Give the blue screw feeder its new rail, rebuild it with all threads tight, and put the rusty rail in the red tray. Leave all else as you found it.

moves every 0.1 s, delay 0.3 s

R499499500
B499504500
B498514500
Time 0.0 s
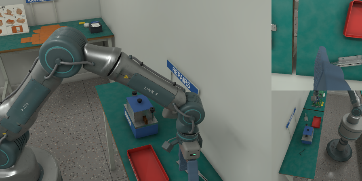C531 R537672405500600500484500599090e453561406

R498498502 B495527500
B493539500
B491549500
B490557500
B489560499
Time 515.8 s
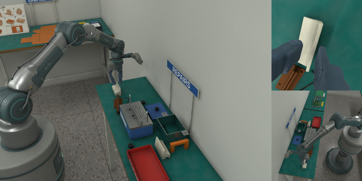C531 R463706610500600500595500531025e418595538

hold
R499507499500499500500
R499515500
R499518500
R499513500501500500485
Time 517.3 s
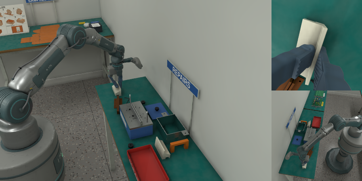C531 R462713610500600500595500532005e419600540

R499477499
R499455499
R499441499
R499441497
R501441495
R505444489
R512454475
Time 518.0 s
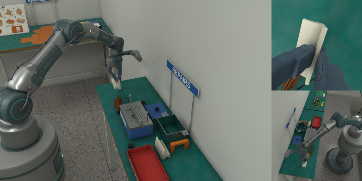C531 R462695610500600500595500532005e416588535

R518466461
R522480452
R524491448
R525498447
R525499448499500499500
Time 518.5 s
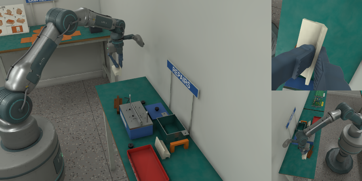C531 R469671598500600501595500532005e416573522

R524498448
R524497447500500499500
R525498447
R525499447
R525499448
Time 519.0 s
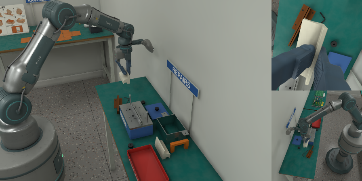C531 R482670569501600500595499532005e420564507

R525500448
R523506449
R521516454
R513532472
R504541489499500499500
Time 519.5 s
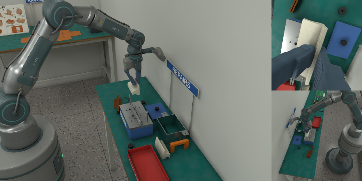C531 R497672538501600501595499532005e425561494

R499529498
hold
R499498499
hold
hold
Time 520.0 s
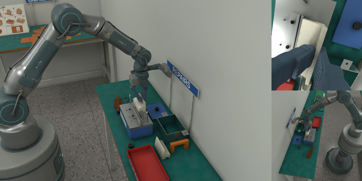C531 R501687531502600500595499532005e431566494

R499499499501501500500
R498499499
R498501499
R499503499
R499504499
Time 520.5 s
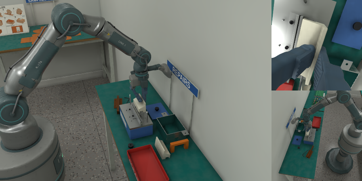C531 R501687530502600501595498531005e431566493

R499504499
R499504499
R499504499
R499503499
R498502499
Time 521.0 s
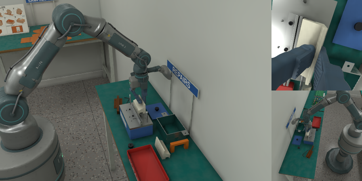C531 R501689531502600501595498531005e433567494

R498502499
R499502498
R499502498
R499502499
R499503499
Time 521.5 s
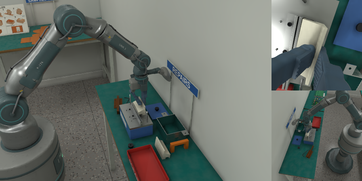C531 R501692530502600501595498531005e433568495

R499503499
R499502499
R499501499
R499498499
hold
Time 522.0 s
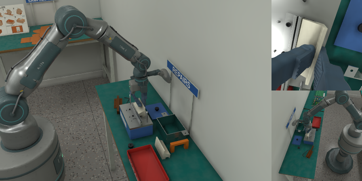C531 R501694530502600501595498531005e434569495

hold
hold
hold
hold
R499499499500500500511
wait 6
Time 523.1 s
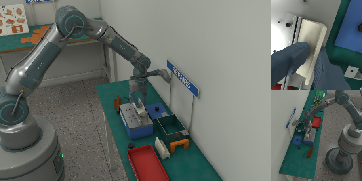C531 R501694531502600501595498531017e434569495

hold
R500497499
R500495499
R500486499
R500476498500499500500
R503467495500493500500
R506465491500485500500
R511477486501476500500
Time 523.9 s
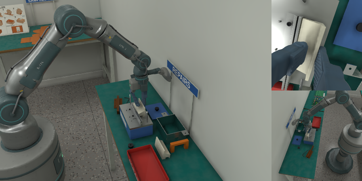C531 R501687530502600501594498533017e432567494

R515492481500468500503
R516500480500464500500
R516501480500464500500
R516501479500464500500
R515502479500464500500
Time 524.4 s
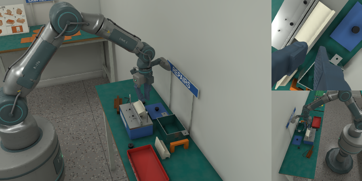C531 R508680523501600501569498573020e432565489

R516502479500464500500
R517501478500464500500
R521502474500464500503
R525502469500466500500
R530503464499476499500
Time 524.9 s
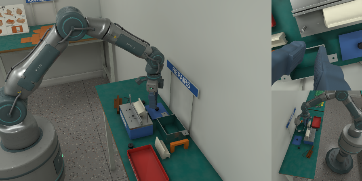C531 R517681512500600502507498600020e438568484

R533504460499487499505
R533507459499494500500
R532511460499498500506
R527524468
R520536477
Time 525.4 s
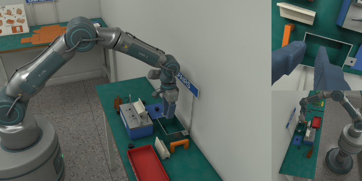C531 R533684492499600501468499595025e449578475

R510544488
R502543496
R498527501
hold
hold
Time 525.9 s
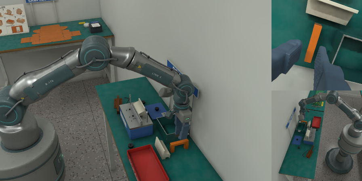C531 R543703481499600501468499595026e459593471

hold
hold
R499500500
R499500501
R499500501
hold
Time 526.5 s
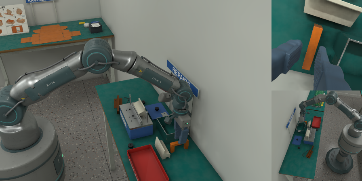C531 R542706481500600500468500595026e460594471

hold
hold
R499506500
R500513500500501499500
R500514500
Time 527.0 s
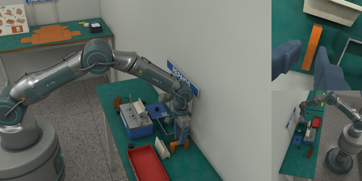C531 R542706481500600500468500595026e460594471

R499511500500500500493
R499506499
R500501498
hold
hold
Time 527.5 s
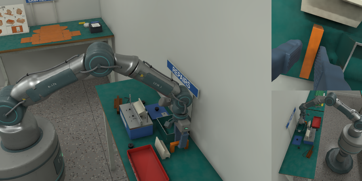C531 R543713481500600500469500595019e462598471

R499498500500500500491
hold
hold
hold
hold
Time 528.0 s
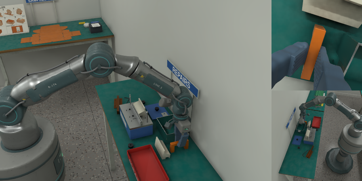C531 R543712481500600500469500595015e462598471

R499498500500500499490
hold
R498498500500500500500
R498499500
hold
hold
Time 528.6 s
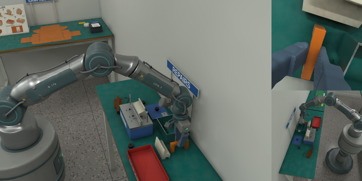C531 R543712481500600500469500595014e462597471

hold
hold
hold
R499497500
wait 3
R499478500
R499456500
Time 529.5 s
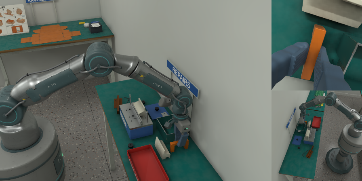C531 R543712481500600500469500595014e462597471

R498443500
R498443499
R499442500
R497443501
R490445506
